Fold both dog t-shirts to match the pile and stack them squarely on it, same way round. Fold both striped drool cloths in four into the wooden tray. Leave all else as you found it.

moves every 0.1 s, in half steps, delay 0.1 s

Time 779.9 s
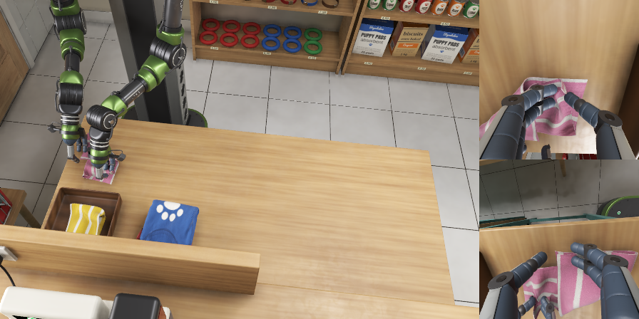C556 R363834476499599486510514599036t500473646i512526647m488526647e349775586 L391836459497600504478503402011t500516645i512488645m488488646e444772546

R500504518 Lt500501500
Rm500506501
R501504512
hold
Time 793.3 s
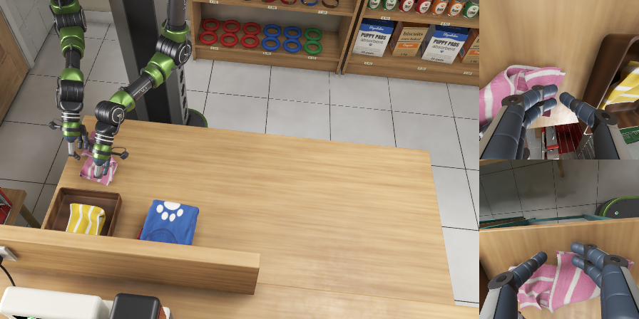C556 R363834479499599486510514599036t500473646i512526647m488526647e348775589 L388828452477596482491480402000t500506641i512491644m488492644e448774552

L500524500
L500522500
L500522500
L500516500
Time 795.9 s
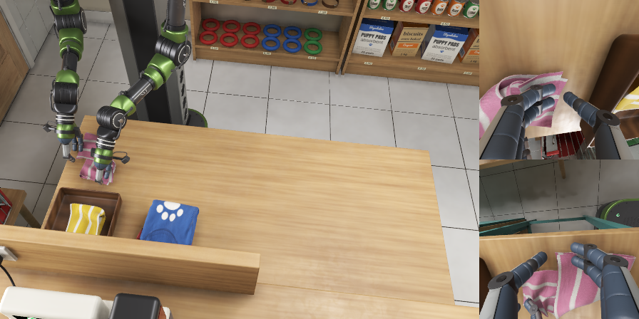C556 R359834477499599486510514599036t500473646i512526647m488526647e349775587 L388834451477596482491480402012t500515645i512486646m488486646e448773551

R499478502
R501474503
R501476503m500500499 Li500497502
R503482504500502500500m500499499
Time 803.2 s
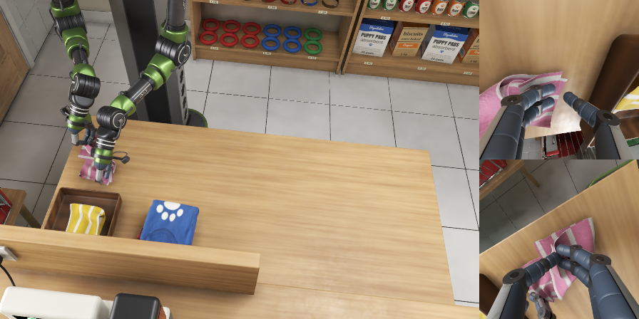C556 R369828486497600495549506587000t500494642i512505644m488505644e349775585 L388834451477596482491480402012t500515645i512486647m488486646e448773551

hold
hold
hold
R501496503497500501500
R503494504
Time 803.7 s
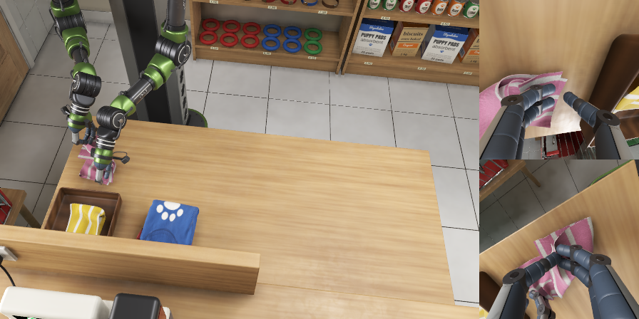C556 R370827486496600494549507587000t500494642i512505644m488505644e349775585 L388834451477596482491480402012t500515645i512486647m488486646e448773551

R508490506494500503500
R511486508491498504500
R515482510488498505500
R519478512487498507500
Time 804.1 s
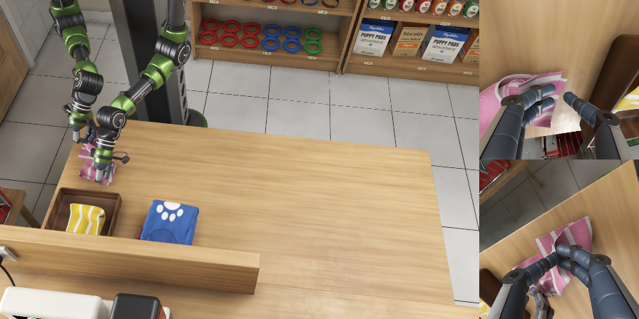C556 R370826487495599491549510587000t500494642i512505644m488505644e349775586 L388834451477596482491480402012t500515645i512486647m488486646e448773551

R519476515485500508500
R520476517484500509500
R522478518484500509500
R523480517484498509500
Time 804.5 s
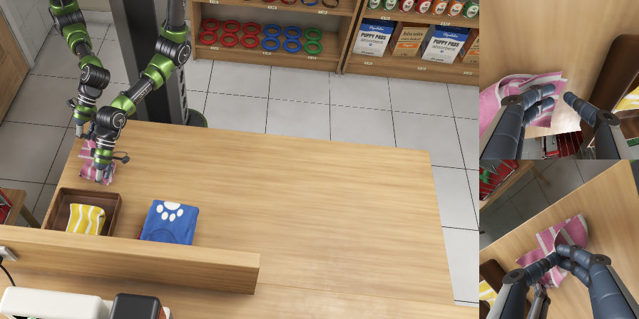C556 R373822488491598483548519586000t500494642i512505644m488505644e347775589 L388834451477596482491480402012t500515645i512486647m488486646e448773551

R523484517484498509500
R523488517484498509500
R521492516484498509500
R521496516485498508500
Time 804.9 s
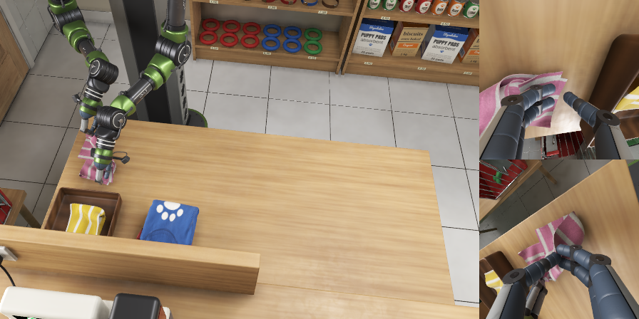C556 R377820491486596475546529584000t500494642i512505644m488505644e345775591 L388834451477596482491480402012t500515645i512486647m488486646e448773551

R521500516485498508500
R521502516485498508500
R521502516485498508500
R521504516485498508500
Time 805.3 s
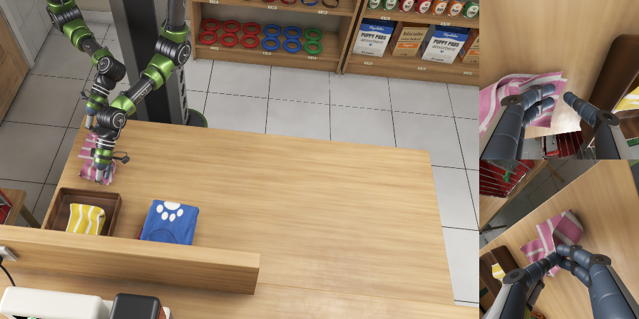C556 R380820492482593467544538582000t500494642i512505644m488505644e343775593 L388834451477596482491480402012t500515645i512486647m488486646e448773551

R523504517485498508500
R523506517485498508500
R524504515485498508500
R521506516485498508500
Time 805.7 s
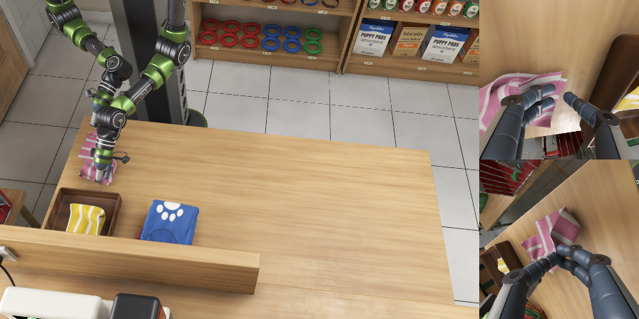C556 R383821495479589459541546579000t500494642i512505644m488505644e342775593 L388834451477596482491480402012t500515645i512486647m488486646e448773551

R521506516487498507500
R519506515487496507500
R519508515487496507500
R519510512487496507500
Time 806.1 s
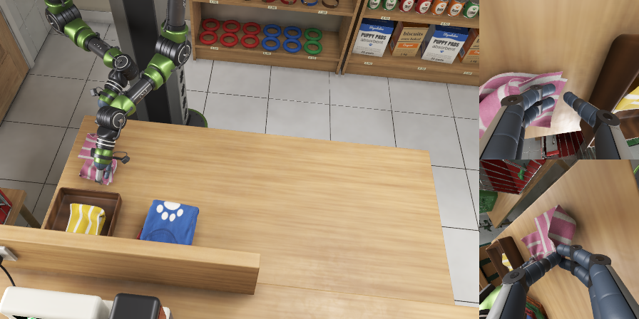C556 R386822497476585452538553576000t500494642i512505644m488505644e341775592 L388834451477596482491480402012t500515645i512486647m488486646e448773551

R520514513486496506500
R520516513486496506500t500512494
R519518515486496506500 Li500497502
R519518515486496506500
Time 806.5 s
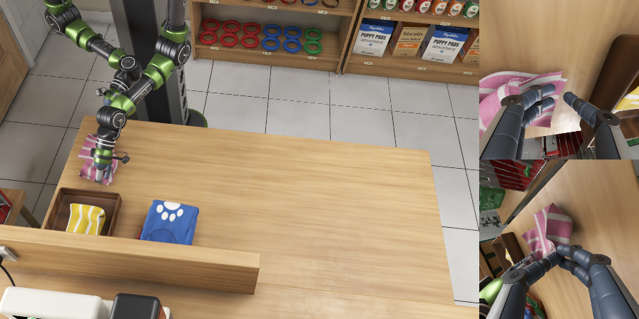C556 R389824498474580446534560572000t500495642i512505644m488505644e341775592 L388834451477596482491480402012t500515645i512486647m488486646e448773551

R518520514487496507500
R518520514487496507500
R514518512488496505500
R513516509491496504500 Li500496501
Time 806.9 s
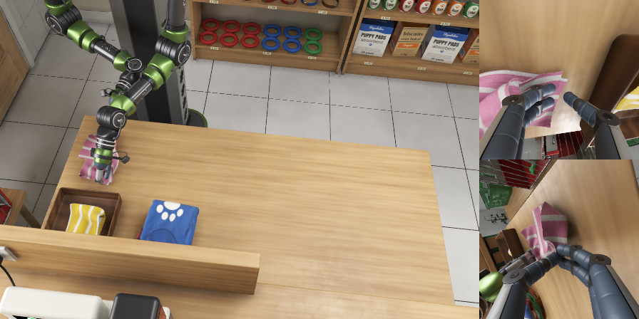C556 R392827500473575440531566568000t500495641i512505644m488505644e341775590 L388834451477596482491480402012t500515645i512486647m488486646e448773551

R510514507494498503500m500489495
R508510506
R504506505497500501500
hold
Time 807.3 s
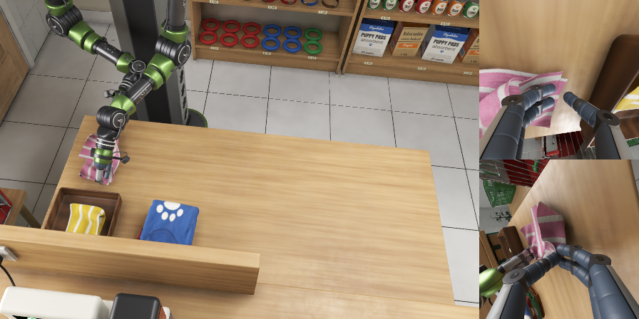C556 R393829501472572437529569566000t500495641i512505644m488505644e342775589 L388834451477596482491480402012t500515645i512486647m488486646e448773551

hold
Li500496501
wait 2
R501500503
R503500504
R508502506497500501500
R512502507497502501500
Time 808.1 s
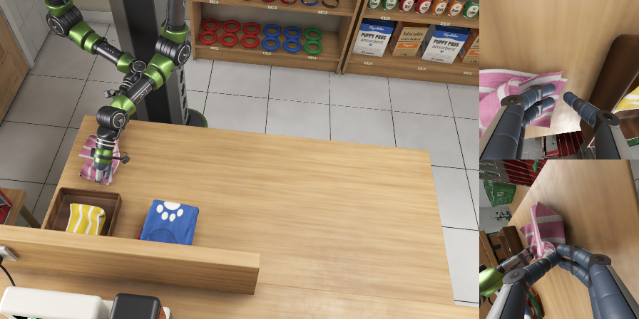C556 R393829501472572436529569566000t500495641i512505644m488505644e343775589 L388834451477596482491480402012t500515645i512486646m488486646e448773551

R514502507
R516502508497504501500
R518504509
R519504510496504503500
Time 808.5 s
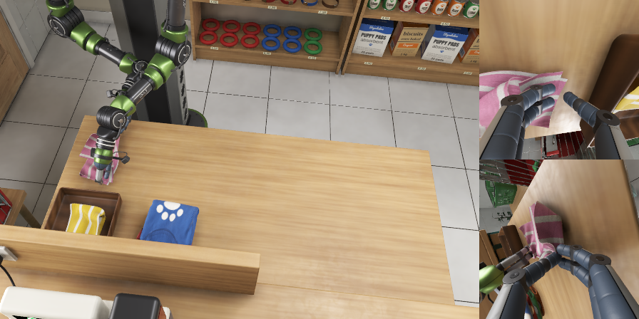C556 R395829502471571436529570565000t500495641i512505644m488505644e344775588 L388834451477596482491480402012t500515645i512486646m488486646e448773551

R518504509
R518504509
R513502509
R510502507499502502500i500489495m500490495
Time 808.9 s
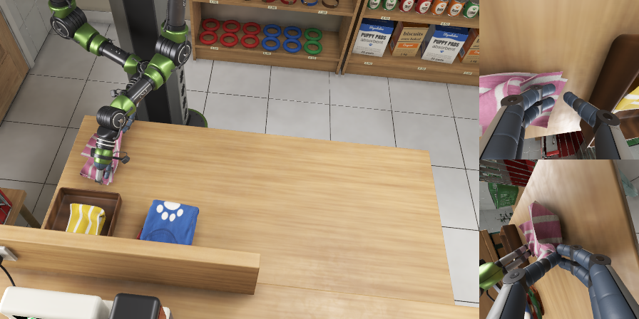C556 R398830503470570435530572563000t500495641i512505644m488505644e347775586 L388834451477596482491480402012t500515645i512486646m488486646e448773551

R506500505t500510496i500490496m500491496
Rt500509496i500491496m500492496
R503498504t500505498i500495498m500496498
Rt500497501i500502500m500502500
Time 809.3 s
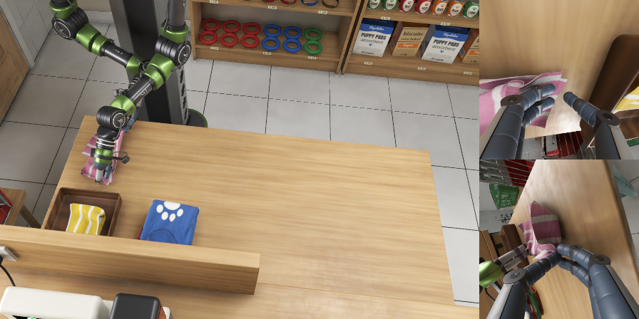C556 R399830504469569435530572563000t500495642i512505645m488505645e348775586 L388834451477596482491480402012t500515645i512486647m488486646e448773551

Rt500492504i500507502m500507502
Rt500491504i500508502m500508502
Rm500506502 Li500497501
Rt500494501i500505501m500506501
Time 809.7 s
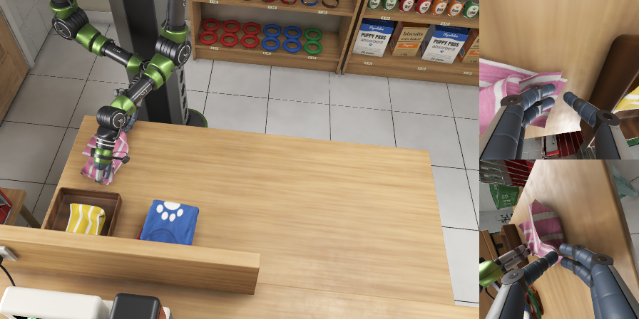C556 R399830504468569435530572563005t500488645i512511646m488510646e349775586 L388834451477596482491480402012t500515645i512486647m488486646e448773551

Rt500495500i500505500m500505500
hold
hold
Rt500497500i500503500m500504500
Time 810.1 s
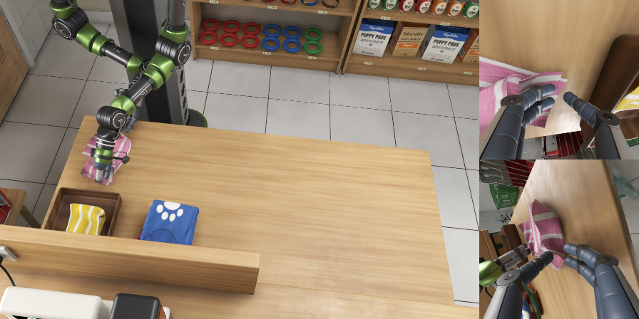C556 R399830504468569435530572563017t500482646i512516647m488516647e349775586 L388834451477596482491480402012t500515645i512486646m488486646e448773551

R501498503t500496500i500504500m500504500 Li500497502
hold
hold
Rt500497500i500503500m500503500
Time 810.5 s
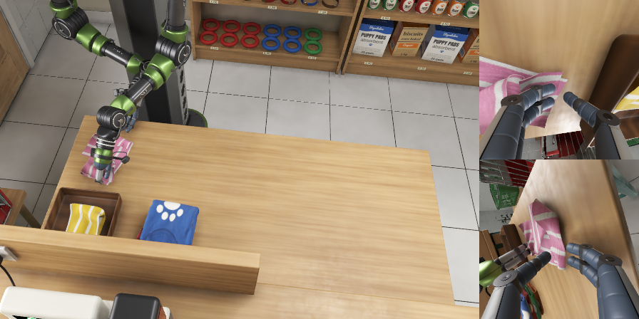C556 R399830504468569435530572563025t500479646i512520647m488520647e349775586 L388834451477596482491480402012t500515645i512486647m488486646e448773551

R501498503t500498500 Li500497501
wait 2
R501498503t500499500i500501500m500501500
R502498505
R504496509i500501500m500501500
R508496515501500498500
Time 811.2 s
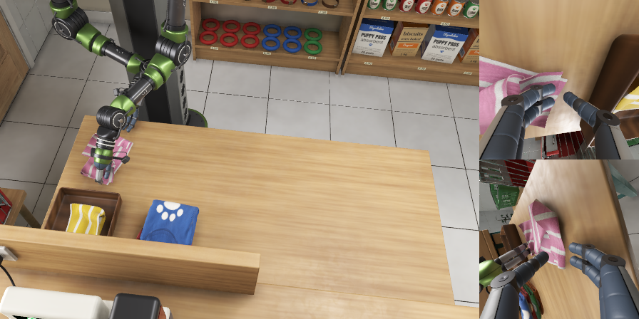C556 R400830505468569435530572563031t500475646i512523647m488523647e348775586 L388834451477596482491480402012t500515645i512486647m488486646e448773551

R512494520t500499500i500501500m500501500
R516494525
R517494527503500499500
R520494531 Li500498501
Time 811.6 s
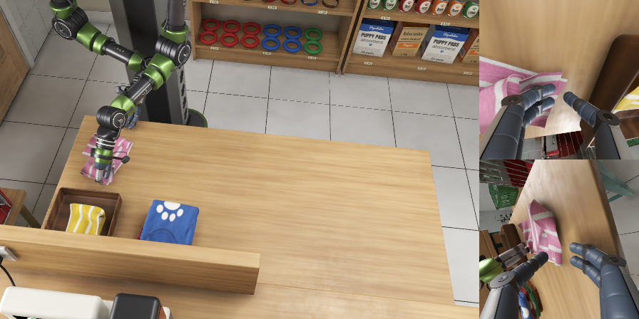C556 R401829508469570435530572563033t500475646i512524647m488524647e348775586 L388834451477596482491480402012t500515645i512486647m488486646e448773551

R519494533504500497500
R518494530
R516494526
R514494521503500499500
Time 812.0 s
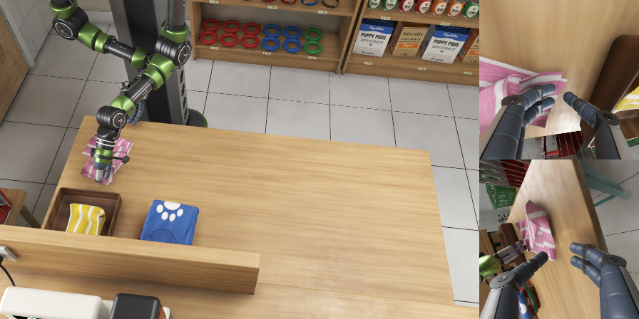C556 R404828512470571436531570564033t500474646i512524647m488524647e349775586 L388834451477596482491480402012t500515645i512486647m488486646e448773551

R509496516
R506498510
hold
hold
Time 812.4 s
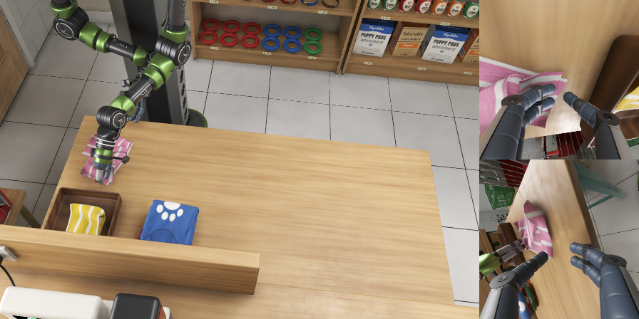C556 R406828514470572437531570565033t500474646i512524647m488524647e349775585 L388834451477596482491480402012t500515645i512486647m488486646e448773551

hold
R498498499501498498500 Li500497500
R497496494502494496500
R493492487504488493500
R490490481505484491500t500501500i500499500m500499500
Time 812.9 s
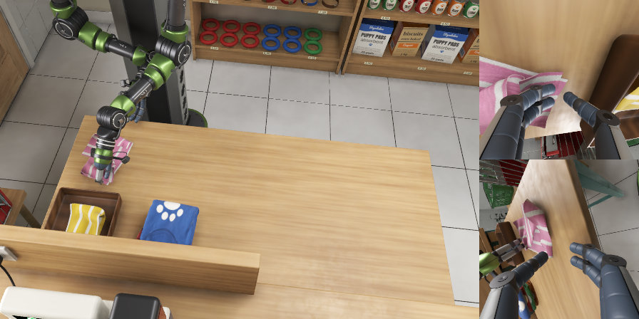C556 R406828514472573437531569566033t500474646i512524647m488524647e349775586 L388834451477596482491480402012t500515645i512486646m488486646e448773551

R487486473508480489500 Li500498501
R484484467509476487500
R484484462512474486500t500501500i500499500m500499500
R485484460512472486500t500501500 Li500498502
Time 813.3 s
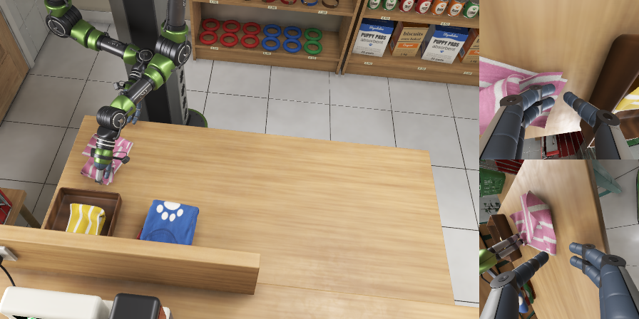C556 R404826510482577438527564572031t500475646i512524647m488524647e342775588 L388834451477596482491480402012t500515645i512486646m488486646e448773551

R485486460513472489500t500501500i500499500m500499500
R486490461512474490500t500501500
R488494462513478493500t500501500i500499500m500499500
R490498463512480495500t500501500
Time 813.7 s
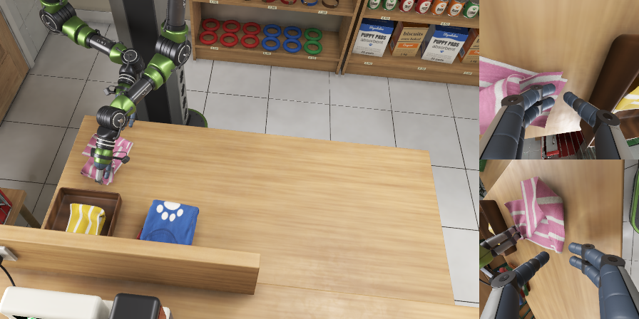C556 R402824503496582443520557580029t500476646i512523647m488523647e336774593 L388834451477596482491480402012t500515645i512486647m488486646e448773551

R492500460513480498500t500501500i500499500m500499500
R493502458513480498500
R492504455512482499500t500501500i500499500m500499500
R493504453512482499500
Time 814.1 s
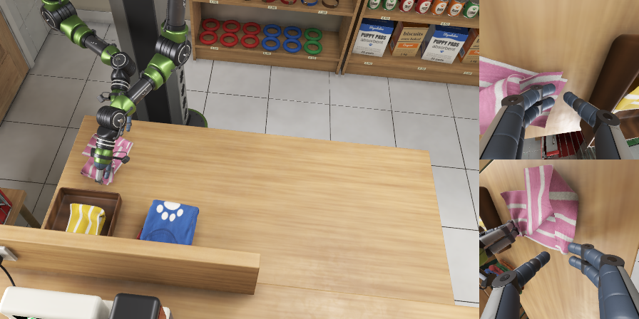C556 R401825497503586449512550585027t500477646i512522647m488522647e336774596 L388834451477596482491480402012t500515645i512486647m488486646e448773551

R494506456512484499500t500501500i500499500m500499500
R495506459512484499500i500499500m500499500 Li500498501
R495508463512486499500
R495510466509488500500t500501500
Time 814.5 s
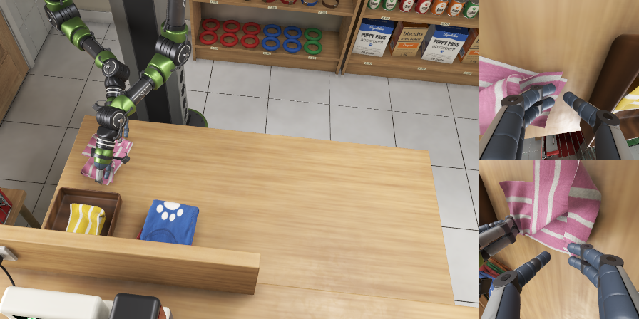C556 R400826490507589455505545589025t500478646i512521647m488521647e340774596 L388834451477596482491480402012t500515645i512486647m488486646e448773551

R496510473507490499500
R499510481
R498512490503496499500
R499514497
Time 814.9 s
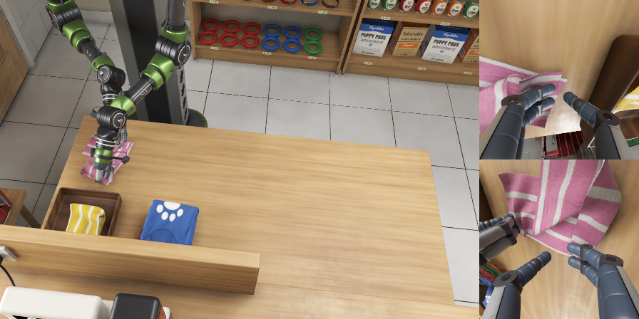C556 R400828486510591459500541591024t500479646i512521647m488521646e342775594 L388834451477596482491480402012t500515645i512486647m488486646e448773551

R500518500
R502518501
R502520501
R499520502
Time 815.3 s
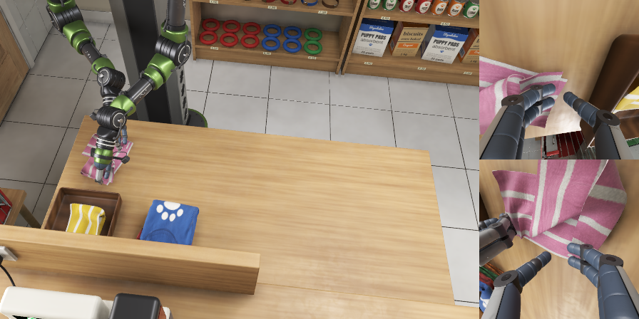C556 R400830486510591459500541591024t500479646i512521647m488521646e343775593 L388834451477596482491480402012t500515645i512486647m488486646e448773551

R499516502
R499512502 Li500498500
hold
hold
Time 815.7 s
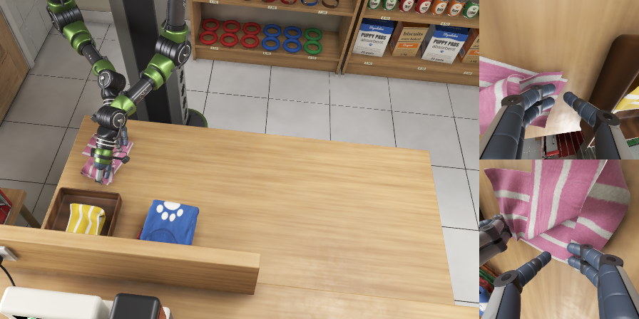C556 R400833486510591459500541591024t500479646i512521647m488521646e343775593 L388834451477596482491480402012t500515645i512486646m488486646e448773551

hold
Li500498501
R501500503
R503500504
R502500505
R503500506
R503500508
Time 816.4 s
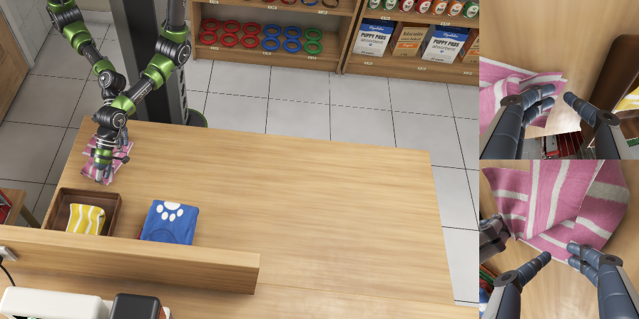C556 R400833486510591460500541591024t500479646i512520646m488520646e343775593 L388834451477596482491480402012t500515645i512486646m488486646e448773551

R504500509
R505500512
R506500514 Li500498502
R506500514
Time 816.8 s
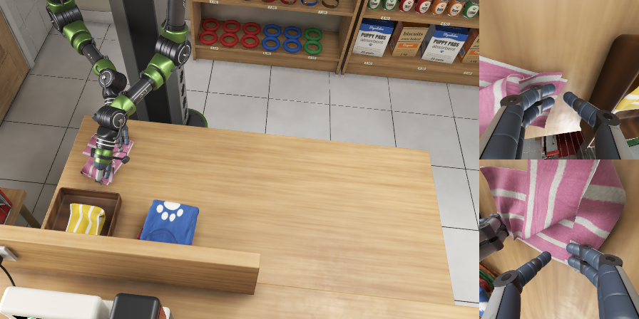C556 R400833487510591459500541591023t500479646i512519646m488520646e343775593 L388834451477596482491480402012t500515645i512486646m488486646e448773551

R506500514
R505500516
R507500517 Li500498501
R507500517
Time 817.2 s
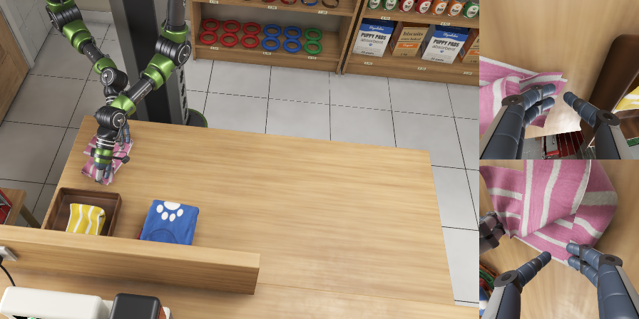C556 R401833490510591459500541591023t500479646i512519646m488520646e342775594 L388834451477596482491480402012t500515645i512486647m488486646e448773551

R507500517i500502500
R506500519
R508500520
R508500520i500502501
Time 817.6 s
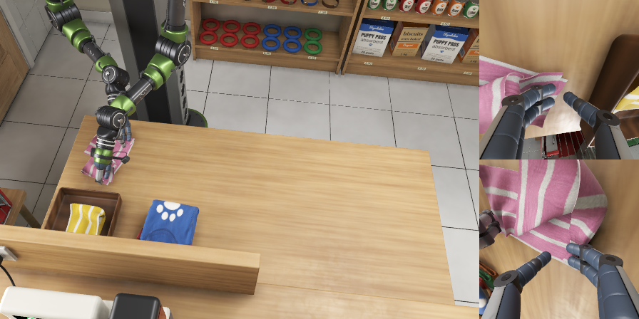C556 R402834492510591459500541591023t500479646i512519646m488520646e341774595 L388834451477596482491480402012t500515645i512486647m488486646e448773551

R509498518
R508498520 Li500498500
R508500520i500503501
R508500520
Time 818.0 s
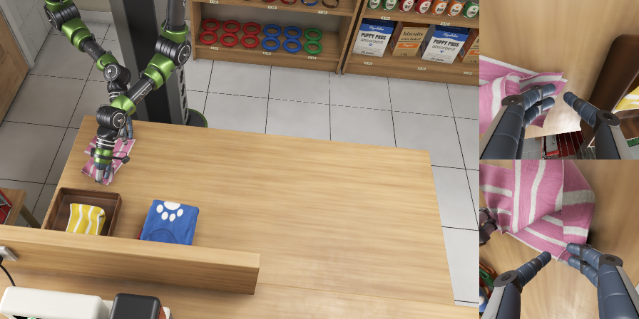C556 R403833495510591459500541591024t500479646i512520647m488520646e340774595 L388834451477596482491480402012t500515645i512486647m488486646e448773551

R506500519
R506500519 Li500498501
R506500519
R506500519
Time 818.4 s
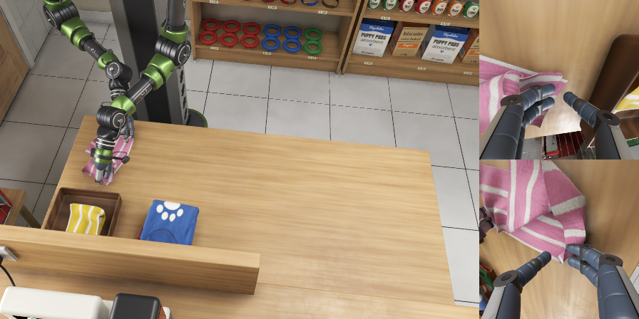C556 R404833498510591459500541591024t500479646i512520647m488520646e338774596 L388834451477596482491480402012t500515645i512486646m488486646e448773551

R506500519
R507500517
R505498516
R504494518
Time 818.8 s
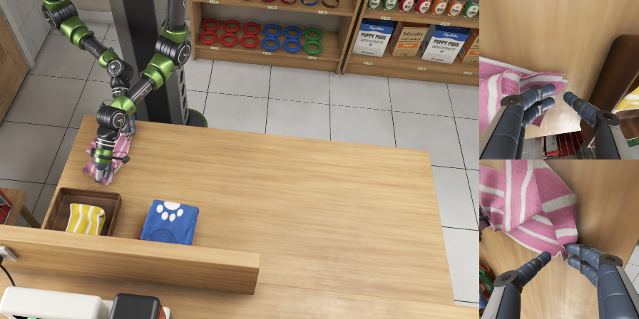C556 R405833500510591459500541591024t500479646i512520647m488520646e337774596 L388834451477596482491480402012t500515645i512486646m488486646e448773551

R506488519i500503501
R505482521i500501500
R505478521i500499500
R503474520
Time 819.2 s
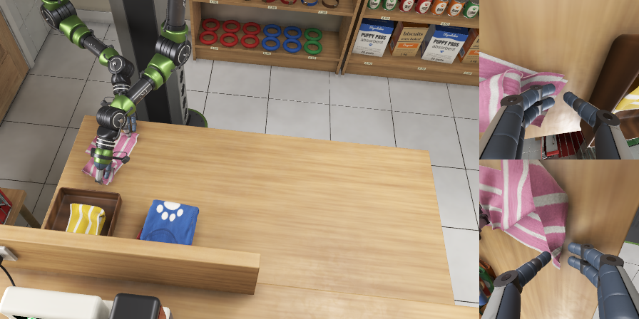C556 R406832503510591459500541591025t500479646i512522647m488520646e336774597 L388834451477596482491480402012t500515645i512486646m488486646e448773551

R504474518
R503476515
R504480514
R503484511
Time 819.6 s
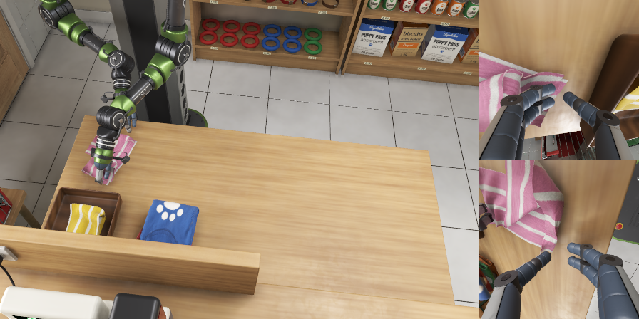C556 R406828505510591459500541591024t500479646i512521647m488520646e334773598 L388834451477596482491480402012t500515645i512486646m488486646e448773551

hold
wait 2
Li500499502
hold
hold
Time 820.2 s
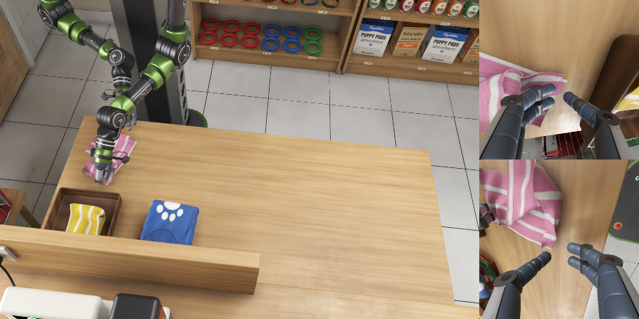C556 R406827506510591460500541591024t500479646i512521647m488520646e333773598 L388834451477596482491480402012t500515645i512486647m488486646e448773551

R497496501 L500498500
R492492498502502501500t500499500 L500494500
R487486495504502502500 L500486500
R480480492504504502500 L502480501i500498500
R475478491506506501500 L502472501i500499499
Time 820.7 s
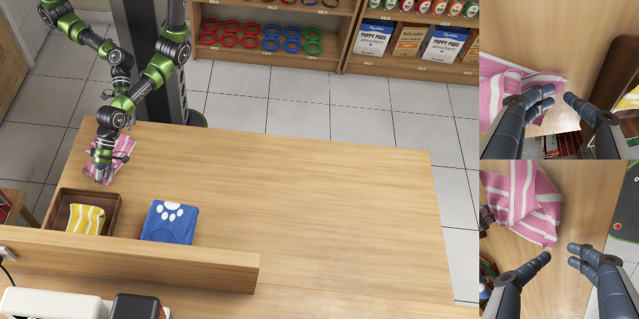C556 R405826506509591460500540592025t500479646i512521647m488520646e333773598 L388833451477596482491480402012t500515645i512486648m488486646e448773551

R470476489508506502500 L504470502i500501499
R466480487508508502500 L504468502i500501499
R466484487508508502500t500499500m500501500 L504470502t500501500i500500499m500499500
R465488484508510502500 L507472504
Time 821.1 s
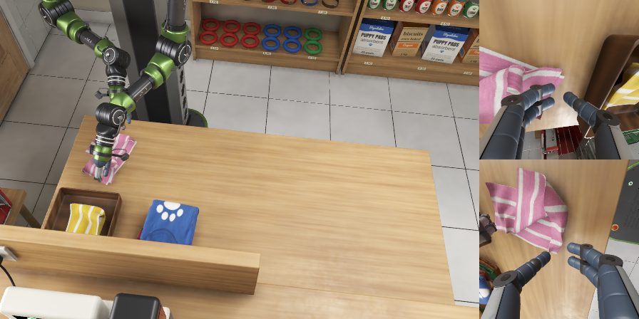C556 R401823504508593463503537593025t500478646i512521647m488520646e334773599 L388829451477596482492480402012t500515645i512485647m488486646e448773552

R464492483510512503500 L511474508501502498500t500502500i500498500m500497500
R462496482512514502500 L519476515504502497500
R460498481514516503500i500501500 L525478522505504494500t500503500i500497500m500497500
R458498478514518503500 L529482527505504494500
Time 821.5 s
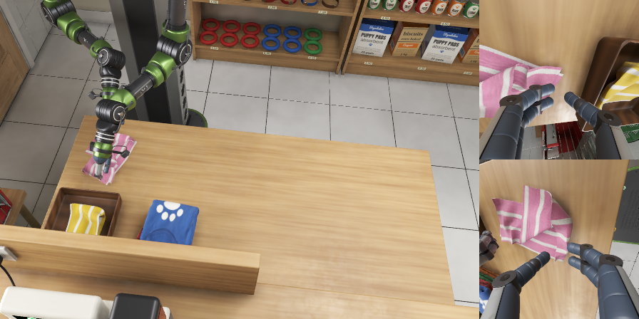C556 R395821502505595468508532594026t500477646i512521647m488521647e336773600 L390825452478596483491480402016t500517645i512485646m488484646e449774553

R456498477515520501500 L529486531506504492500t500503500i500497500m500497500
R456500477515522501500 L529490535506504492500
R454500476518522500500 L527494539507504495500t500503500i500497500m500497500
R455500474518522500500 L527496544508506493500
